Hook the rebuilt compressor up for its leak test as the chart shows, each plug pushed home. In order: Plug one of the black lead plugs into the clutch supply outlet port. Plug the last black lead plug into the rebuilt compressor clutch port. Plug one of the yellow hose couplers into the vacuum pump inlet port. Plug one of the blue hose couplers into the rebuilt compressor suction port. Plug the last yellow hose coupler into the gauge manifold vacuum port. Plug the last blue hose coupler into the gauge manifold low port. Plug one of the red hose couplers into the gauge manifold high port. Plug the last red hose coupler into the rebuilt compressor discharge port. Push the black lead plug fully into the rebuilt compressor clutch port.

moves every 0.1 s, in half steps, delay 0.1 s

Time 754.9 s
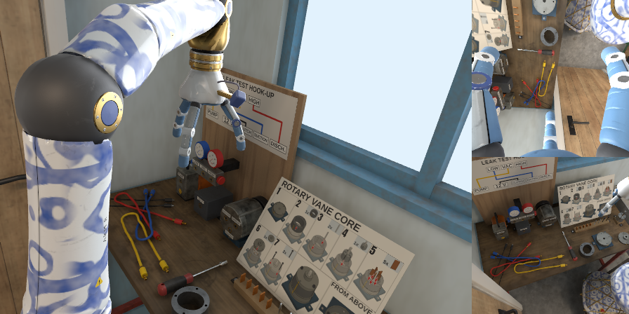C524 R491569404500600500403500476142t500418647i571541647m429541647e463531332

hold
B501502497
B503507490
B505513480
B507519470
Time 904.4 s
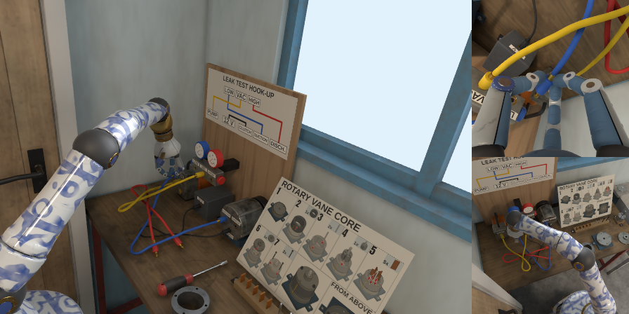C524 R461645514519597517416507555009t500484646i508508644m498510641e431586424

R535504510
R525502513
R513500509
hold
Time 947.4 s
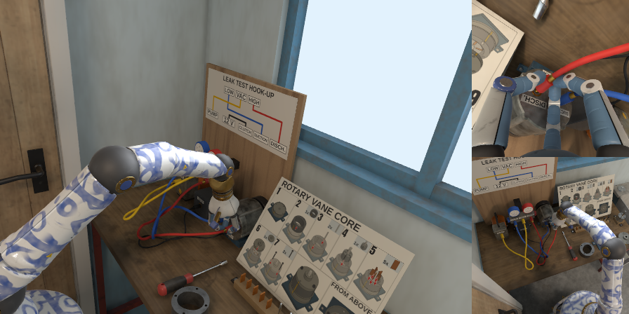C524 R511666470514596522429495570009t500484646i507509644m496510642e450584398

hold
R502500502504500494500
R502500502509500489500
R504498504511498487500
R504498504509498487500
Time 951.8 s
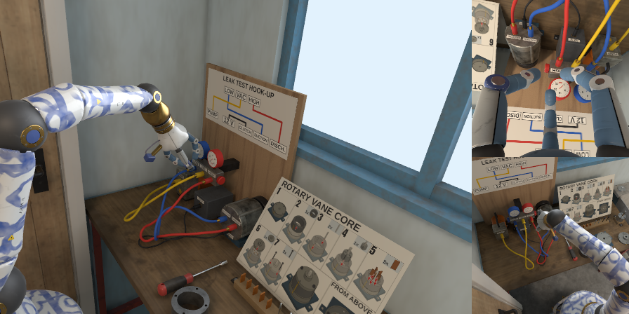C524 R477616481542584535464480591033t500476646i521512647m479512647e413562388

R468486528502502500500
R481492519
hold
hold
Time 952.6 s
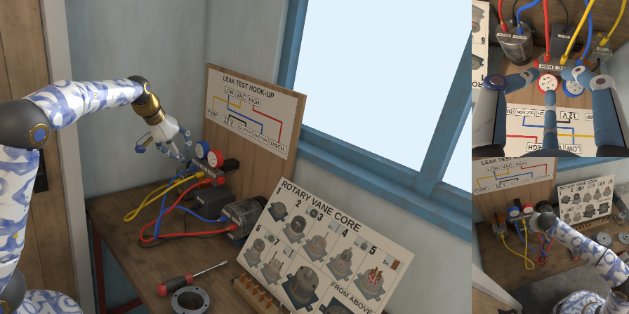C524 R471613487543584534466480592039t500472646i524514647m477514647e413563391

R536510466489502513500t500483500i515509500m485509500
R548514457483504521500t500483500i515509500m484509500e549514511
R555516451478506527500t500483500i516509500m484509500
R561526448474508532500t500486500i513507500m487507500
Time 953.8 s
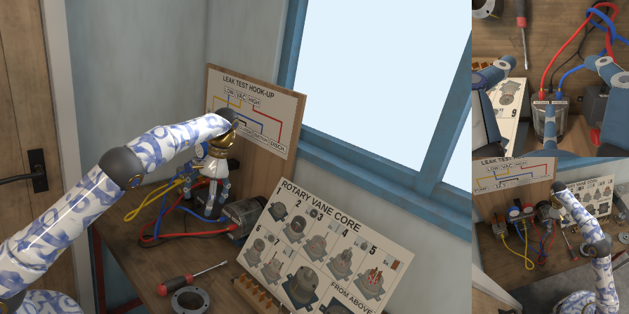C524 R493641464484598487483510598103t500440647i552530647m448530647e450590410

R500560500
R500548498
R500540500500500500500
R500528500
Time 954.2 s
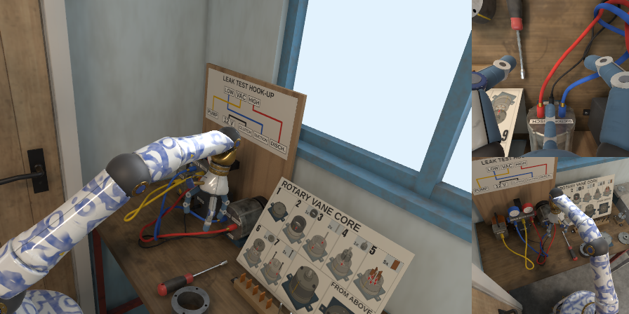C524 R493653464481597484483512598103t500440647i552530647m448530647e453594411

R500518500
R498510500
hold
hold
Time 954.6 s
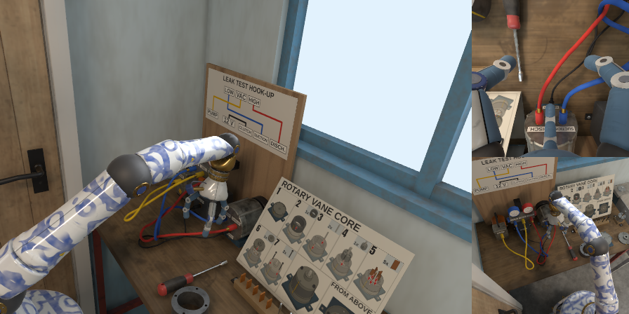C524 R493657464481597484483512598103t500440647i552530647m448530647e453594411

hold
R500504500
R502512502
R502520502
R502524504
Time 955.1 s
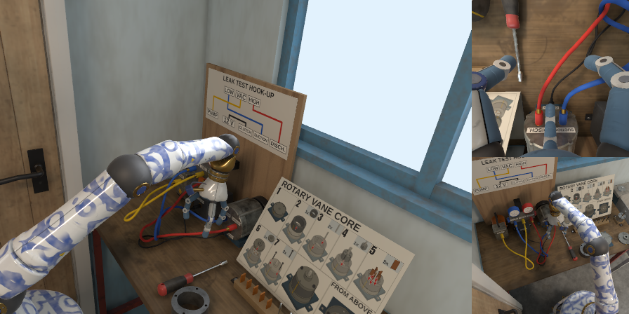C524 R493658464481597485483512598103t500440647i552530647m448530647e453594411

R502526506
R504526506
R506522506
R506516506
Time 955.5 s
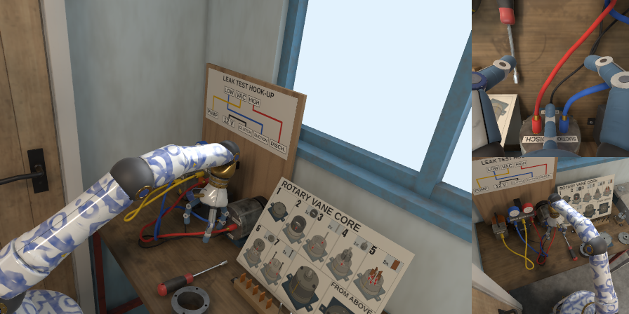C524 R494664465481597484483513598103t500440647i552530647m448530647e455597412

R506510506
R506506506
R506502506
R506500506
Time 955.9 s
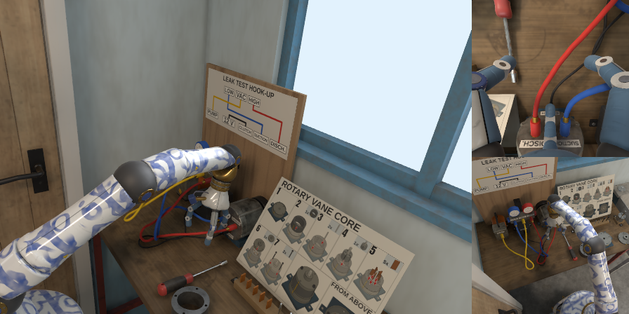C524 R495667466481597484483512598103t500440647i552530647m448530647e456599414

R506500506
R506500504
R504500502
hold
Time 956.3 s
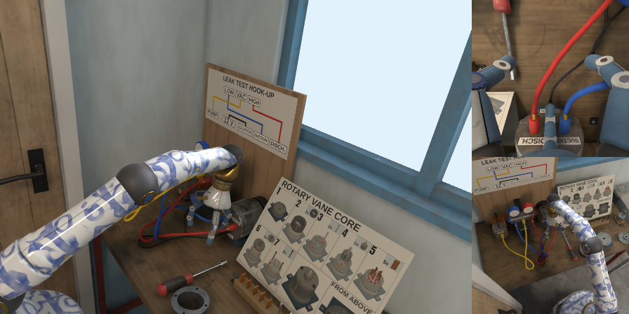C524 R496667468481597485483512598104t500440647i553529647m448530647e456601415

hold
hold
Ri498501500
Ri498501499
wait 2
R498500496i499501500
R494500494
R494502494
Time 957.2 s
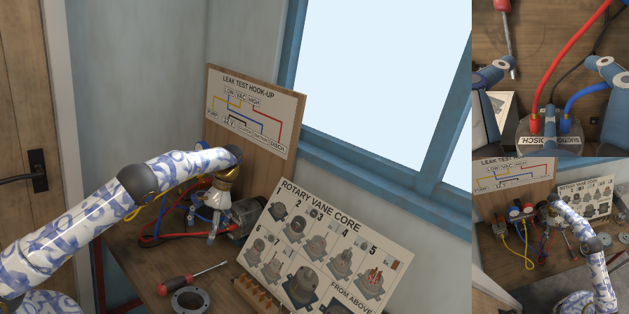C524 R496667467481597485483512598103t500440647i552530646m448530647e456601415

R496504496
R500504500i501500501
R504502504
R506500504
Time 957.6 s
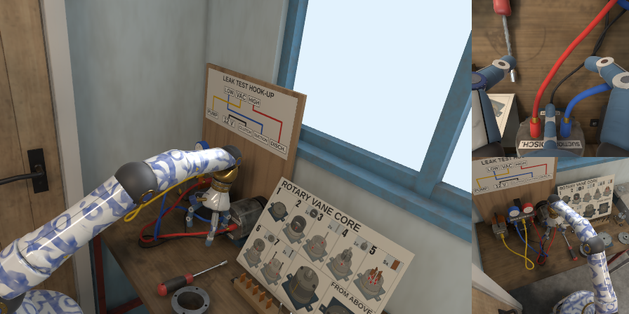C524 R496668467481597485483512598104t500440647i551531646m448530647e456600414

R506500504i500499500
R504500504i499499500
R504500504
Rm499501499
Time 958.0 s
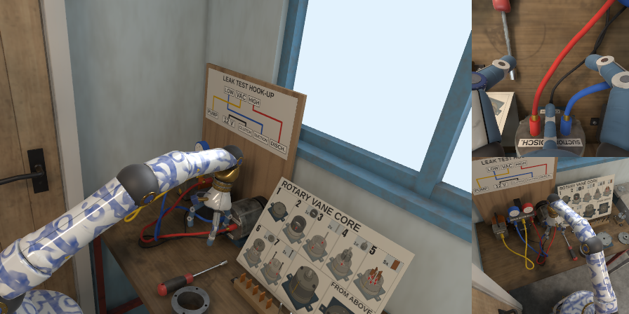C524 R497668467481597485483512598104t500440647i553530647m449529647e456602415

Ri498500500
hold
Rm498502500
Ri497500500
hold
Ri497501500
hold
R500500500m498502500
R496500496
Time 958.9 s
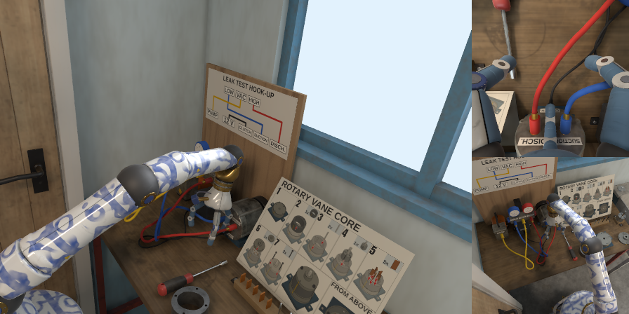C524 R497668468481597485483512598103t500440647i552530646m449529647e456602416

R494502494m498502500
R494502494
R494504496i500500501
R498502500i501500500m500499500
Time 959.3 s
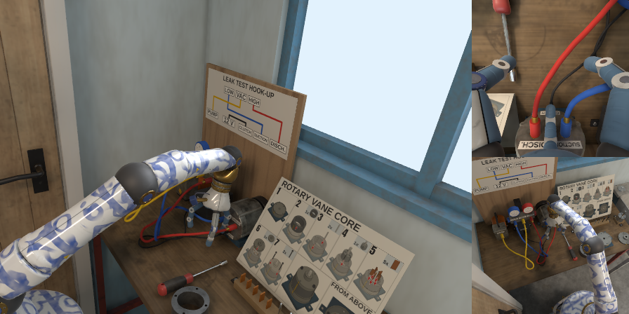C524 R496668467481597485483512598104t500440647i550530646m447531647e456600414

R502502502m501499500
R506502504i501500500
R506500504
R506500504
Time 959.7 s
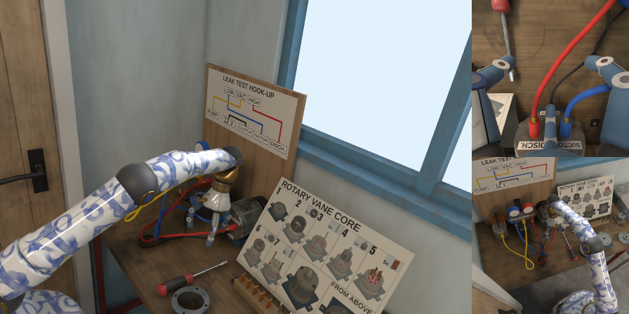C524 R496668467481597485483512598104t500440647i552530647m448530647e456601415

R504500504
Ri499500500
Rm497501500
R502502500m496502500
hold
Ri498500500m495502500
Ri497500500m494503499
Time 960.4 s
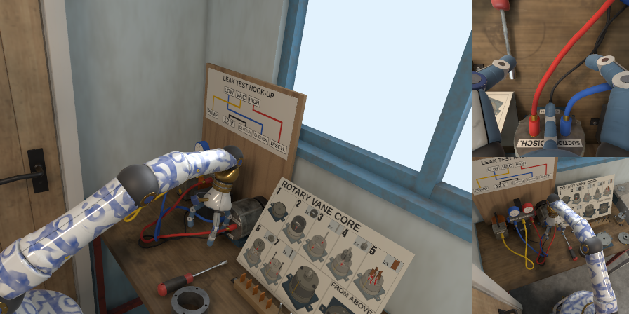C524 R497668468481597485483512598103t500440647i553530646m451529647e456602416

hold
Rm493503499
R500500500500500500500
Rm493504500
Rm493504500
hold
Rt500499500m492504499
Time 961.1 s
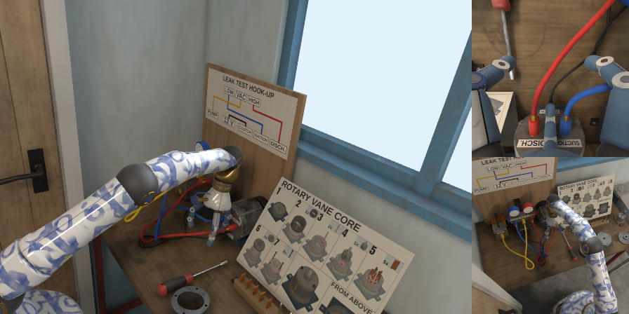C524 R497668468482597485483512598103t500440647i552530646m449529647e456601415

R504502502t500494500i504503501m486507498
Ri505504501m485508498
R504504502i505504501m484509498
Ri503503500m484509497
Rm483510497
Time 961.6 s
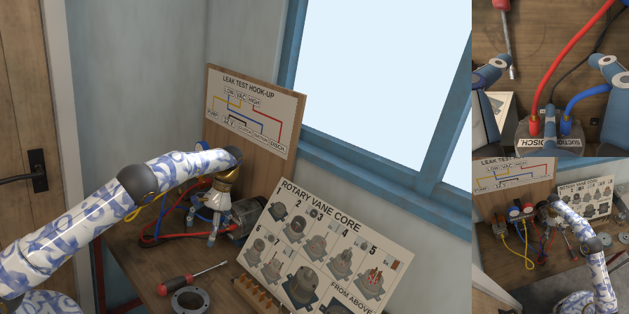C524 R497668468482597485483512598111t500435647i556533647m448530647e456602415

Ri501501499m481510496
Rm480511495
Ri500500499m479512495
R504504504m478512495
R506504506m477513494
Ri500500499
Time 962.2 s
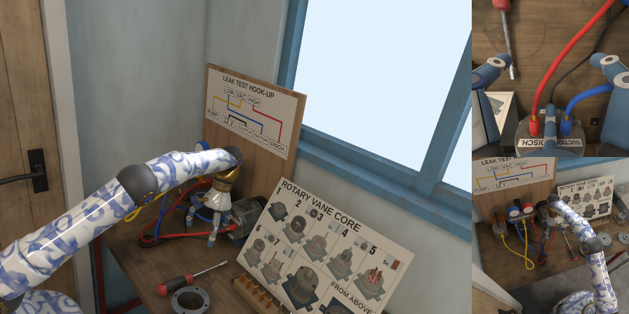C524 R497668468482597485483512598112t500434647i558534646m448530648e456602415

R504506504m475514493
Ri499500500m474515492
Rm473516492
Ri500500501m472516491
Rm471517490
hold
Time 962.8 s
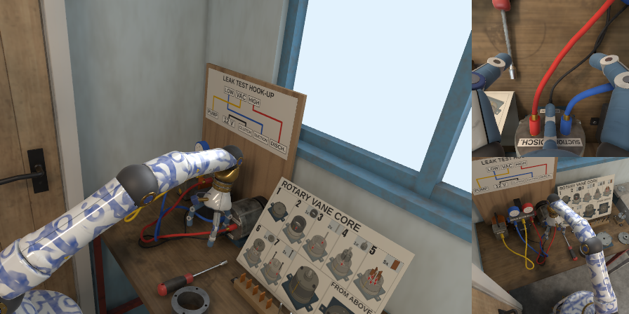C524 R497668468482597485483512598112t500434647i558533647m448530648e456602416

Rm470518489
Rm469518488
Rm468519488
Rm468519488
R504504504m467519487
R502500502m467520487
R502496502m467520487
R500492500m476514488
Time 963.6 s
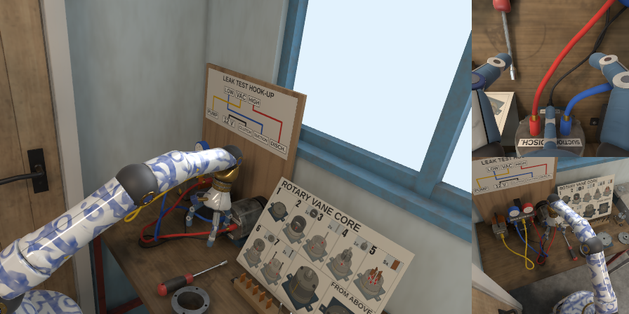C524 R496668467482597485483512598115t500434647i557533647m444532646e456601415

R498484498m484510491
R496474496m488507492
R494458494m492505495
R492448492m497501497
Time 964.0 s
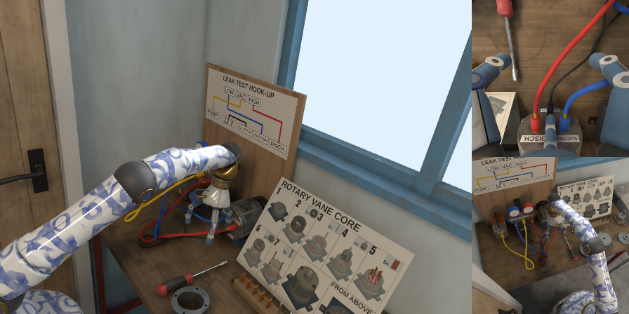C524 R495664466481597484483512598130t500434647i557533647m425544642e455599414

R487436489m502498500
R485426487m511493504
R487420489m517490507
R490422493m515491506
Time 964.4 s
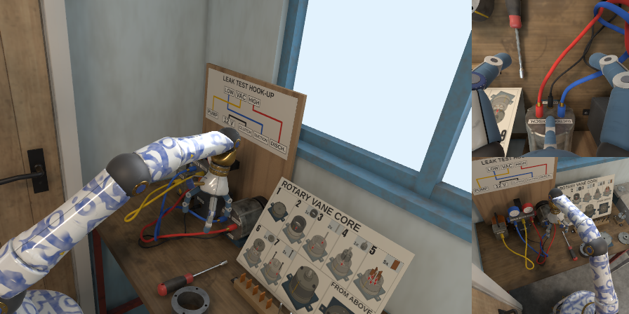C524 R493651464482597485483512598128t500434647i557533647m427542641e452593412

R492432494m510494503
R494440494
R496454494
R496468496
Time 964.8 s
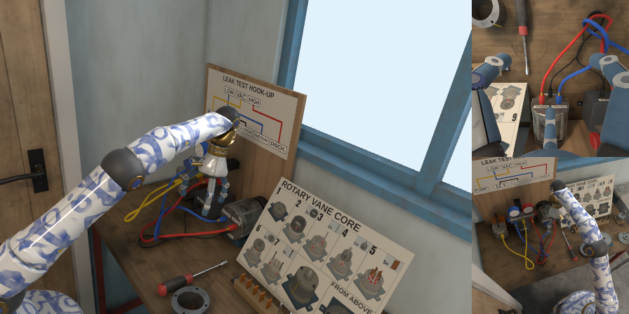C524 R491636463482597485483512598117t500434647i557533647m442534646e450592413

R498484498
hold
hold
R500510500
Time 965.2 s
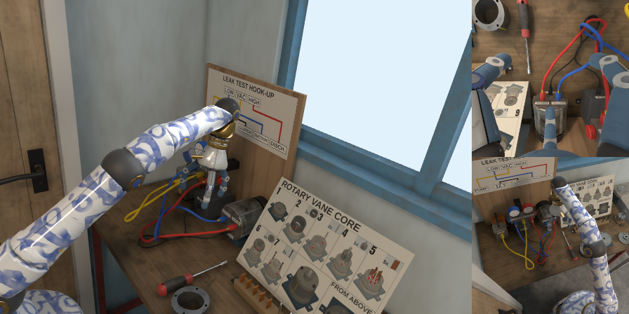C524 R490631462481597485483512598116t500434647i557533647m442533646e449592414

R500522502
R502538502
R504554502
R506568504
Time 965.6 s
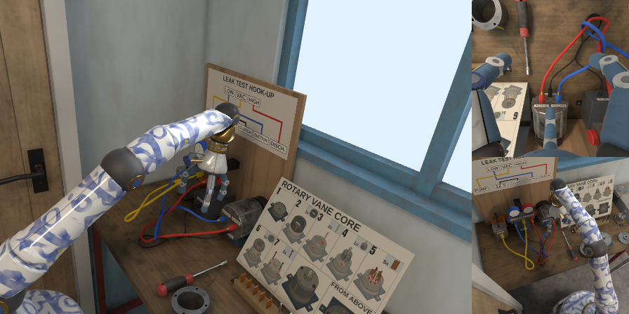C524 R490636463481597485483512598116t500434647i557533647m442533646e450592413

R504578506
R504578506
R506572504
R506562504
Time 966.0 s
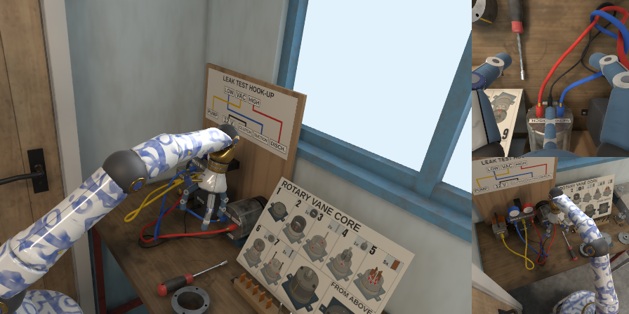C524 R491650464481597484483513598116t500434647i557533647m442533646e451592411

R506552504
R504540504
R504530504
R504520504
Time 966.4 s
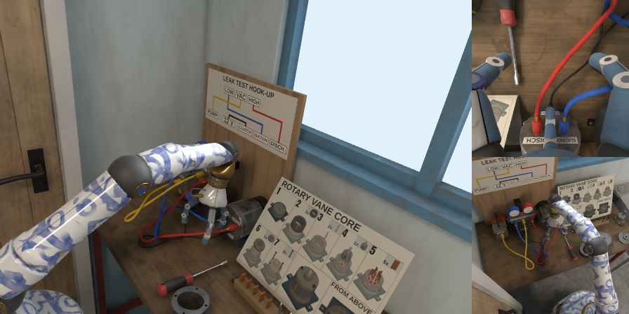C524 R493664464481597484483512598116t500434647i557533647m442533646e453595412

R504516504
R504510504
R506506504
R506502506
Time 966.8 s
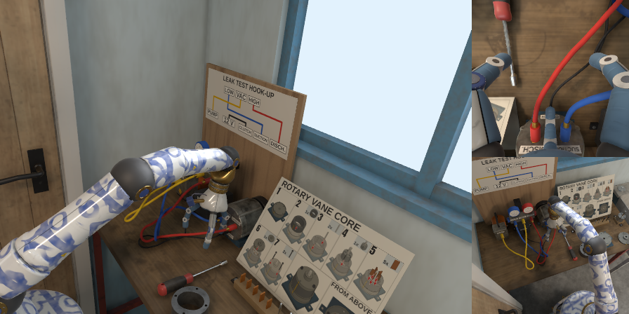C524 R494668465481597485483512598116t500434647i557533647m442533646e454597413

R506502506
hold
hold
hold
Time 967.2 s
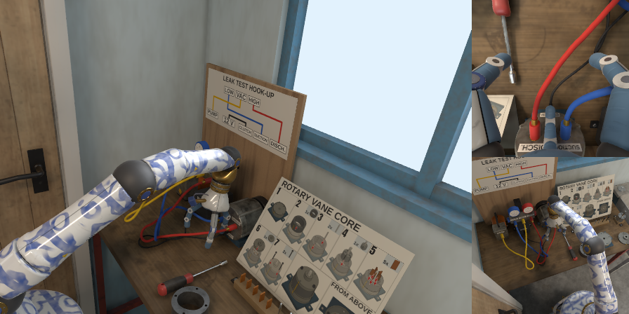C524 R495668466481597485483512598115t500434647i557533647m444532646e455599414

R502500502
R504500502m497502501
R504500504
R504498504m495503500
R504500504m494504499
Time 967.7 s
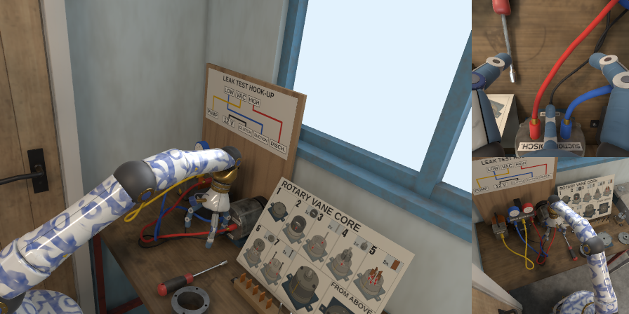C524 R496668467482597485483512598113t500434647i557533647m446531648e455599415

R504500502m492505498
R504500502
Rm490505498
Rm490505498
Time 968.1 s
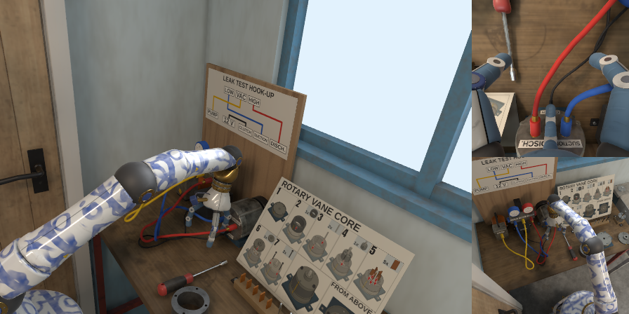C524 R496668467482597485483512598113t500434647i557533647m447531648e455600415

Ri500500499m489505497
Rm488506497
Rm488506497
Rm487506497
R502502504m487507497
Rm486507497
hold
R502500502i500501501m485508497
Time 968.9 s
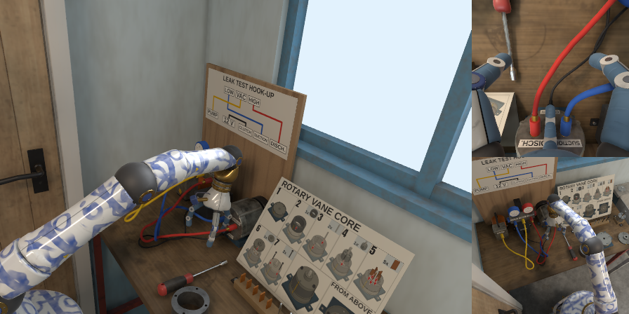C524 R496668467481597485483512598113t500434647i557533646m446531647e455601415

R498498498m485508496
R492494494m485508496
R487484491m488507496
R485472487m495503498
